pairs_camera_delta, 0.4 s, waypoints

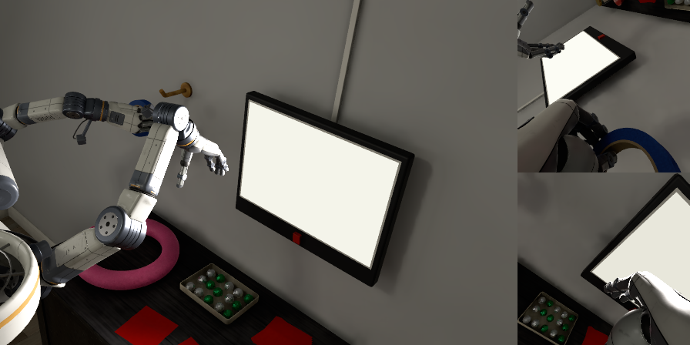R -155 7 1211, -10 87 49, 64 -32 70, 96, tips 15 -12 123, 21 106 124, 4 106 125, -13 107 122, -28 104 102. L -324 -156 1433, 57 -17 80, -76 -48 44, 7, tips 17 -37 123, 20 -62 126, 3 -58 125, -12 -54 122, -28 -56 109. Camera 1116, 10 -87 -49

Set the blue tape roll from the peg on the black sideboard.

R: position x=+0 y=+0 z=+0 | L: position x=-17 y=+77 z=+32 rotation rx=-15.3 ry=-9.1 rz=+3.0 grip=-7 thumb thumb_x=+0 thumb_y=-36 thumb_z=-19 index index_x=+0 index_y=+26 index_z=-11 middle middle_x=+2 middle_y=+13 middle_z=-6 ring ring_x=+0 ring_y=-1 ring_z=+0 little little_x=+0 little_y=+0 little_z=+0
